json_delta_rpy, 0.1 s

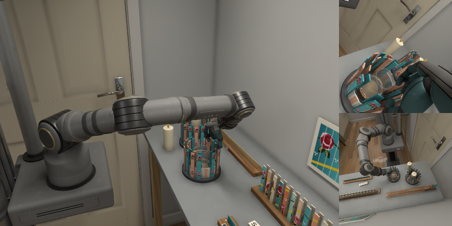R 528 -42 137, 0 0 -100, -15 99 0, 17, tips 14 19 91, 14 60 91, 5 36 61. Base. Camera 159 -752 634, 27 86 -43, 95 -30 -2

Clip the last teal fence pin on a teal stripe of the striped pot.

{"arm": {"position": {"x": 2.1, "y": 23.4, "z": 6.0}, "rotation": {"roll": 0.0, "pitch": 0.0, "yaw": -6.5}, "grip": 0.19}}
